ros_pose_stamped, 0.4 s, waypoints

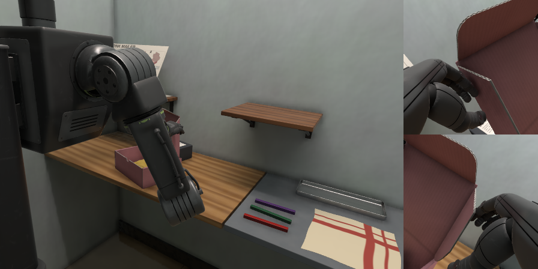R 500 -61 210, 58 19 -79, 81 -6 58, 64, tips 12 1 104, 17 78 106, 3 78 105, -10 78 102, -23 78 91. L 642 192 218, 25 -62 -75, -57 53 -63, 22, tips 13 -23 104, 17 -56 105, 4 -57 105, -10 -57 102, -23 -59 92. Base. Camera -332 -563 528, 87 39 -29, 42 -90 7
right_pose: {position: {x: 0.5005, y: -0.0607, z: 0.2104}, orientation: {x: 0.670, y: 0.669, z: 0.288, w: 0.144}}
right_gripper: {position: 0.0640}
right_thumb: {thumb_x: 0.0125, thumb_y: 0.0012, thumb_z: 0.1045}
right_index: {index_x: 0.0173, index_y: 0.0780, index_z: 0.1055}
right_middle: {middle_x: 0.0033, middle_y: 0.0776, middle_z: 0.1051}
right_ring: {ring_x: -0.0103, ring_y: 0.0778, ring_z: 0.1022}
right_little: {little_x: -0.0233, little_y: 0.0781, little_z: 0.0906}
left_pose: {position: {x: 0.6421, y: 0.1924, z: 0.2179}, orientation: {x: -0.328, y: 0.875, z: -0.357, w: 0.007}}
left_gripper: {position: 0.0216}
left_thumb: {thumb_x: 0.0127, thumb_y: -0.0225, thumb_z: 0.1043}
left_index: {index_x: 0.0175, index_y: -0.0564, index_z: 0.1053}
left_middle: {middle_x: 0.0036, middle_y: -0.0570, middle_z: 0.1050}
left_ring: {ring_x: -0.0103, ring_y: -0.0572, ring_z: 0.1023}
left_little: {little_x: -0.0233, little_y: -0.0590, little_z: 0.0919}
base: {forward: 0.0000, left: 0.0000, turn_left: 0.000}

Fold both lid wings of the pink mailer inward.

right_pose: {position: {x: 0.5031, y: -0.0335, z: 0.2097}, orientation: {x: 0.658, y: 0.681, z: 0.290, w: 0.138}}
right_gripper: {position: 0.0641}
right_thumb: {thumb_x: 0.0126, thumb_y: 0.0013, thumb_z: 0.1045}
right_index: {index_x: 0.0177, index_y: 0.0782, index_z: 0.1060}
right_middle: {middle_x: 0.0034, middle_y: 0.0771, middle_z: 0.1050}
right_ring: {ring_x: -0.0103, ring_y: 0.0780, ring_z: 0.1022}
right_little: {little_x: -0.0236, little_y: 0.0794, little_z: 0.0899}
left_pose: {position: {x: 0.6407, y: 0.1889, z: 0.2174}, orientation: {x: -0.328, y: 0.875, z: -0.357, w: 0.007}}
left_gripper: {position: 0.0223}
left_thumb: {thumb_x: 0.0128, thumb_y: -0.0223, thumb_z: 0.1044}
left_index: {index_x: 0.0182, index_y: -0.0576, index_z: 0.1059}
left_middle: {middle_x: 0.0036, middle_y: -0.0571, middle_z: 0.1050}
left_ring: {ring_x: -0.0110, ring_y: -0.0569, ring_z: 0.1023}
left_little: {little_x: -0.0234, little_y: -0.0594, little_z: 0.0919}
base: {forward: 0.0000, left: 0.0001, turn_left: 0.000}
